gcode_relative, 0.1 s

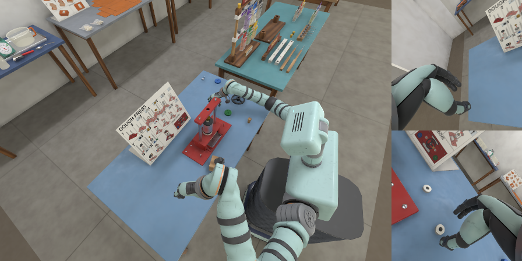R 638 -380 53, 0 0 -100, 100 4 0, 51, tips 13 7 105, 18 71 105, 4 71 106. L 498 309 383, 0 0 -100, -93 -37 0, 33, tips 12 -17 104, 17 -62 105, 4 -62 105. Base. Camera 388 441 1019, 25 -49 -83, -92 -39 -5

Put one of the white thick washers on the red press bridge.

T1 G91 G1 X0.2 Y-0.5 Z-6.7 A0.0 B0.0 C0.0 S41.8
T2 G91 G1 X0.0 Y0.0 Z0.0 A0.0 B0.0 C0.0 S33.3
